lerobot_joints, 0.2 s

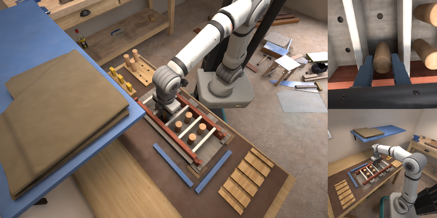R joints 51 12 99 0 70 -4, 360 -372 96, 0 0 -100, 74 68 0, 28. Torso joints 300. Base. Camera 671 -382 683, -49 0 -87, 2 100 -1
{"j1.pos": 51.0, "j2.pos": 11.8, "j3.pos": 98.8, "j4.pos": -0.3, "j5.pos": 69.5, "j6.pos": -3.6, "grip.pos": 26, "t1.pos": 299.7, "forward.pos": 0.0, "left.pos": 0.0, "turn_left.pos": 0.0}

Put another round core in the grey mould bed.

{"j1.pos": 51.0, "j2.pos": 11.8, "j3.pos": 98.8, "j4.pos": -0.3, "j5.pos": 69.5, "j6.pos": -3.6, "grip.pos": 37, "t1.pos": 299.7, "forward.pos": -0.2, "left.pos": -0.1, "turn_left.pos": 0.0}
